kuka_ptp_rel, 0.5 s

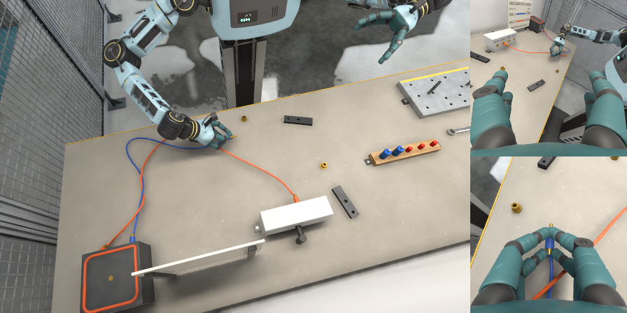R joints 27 65 -41 102 -69 71 -168, 414 -203 57, -8 71 -70, 99 10 0, 0, tips 19 -4 131, 19 5 132, -19 11 130, -19 -9 130. L joints -26 51 51 120 -48 90 -126, 338 302 284, 24 -91 -35, -87 -36 34, 112, tips 19 66 131, 19 -66 131, -19 -66 131, -19 66 131. Torso joints 731. Base. Camera 885 -257 828, -44 8 -89, 24 97 -3

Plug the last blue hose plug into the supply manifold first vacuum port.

R: PTP_REL {A1 5.29, A2 3.07, A3 3.33, A4 7.54, A5 -2.69, A6 -5.77, A7 22.47}
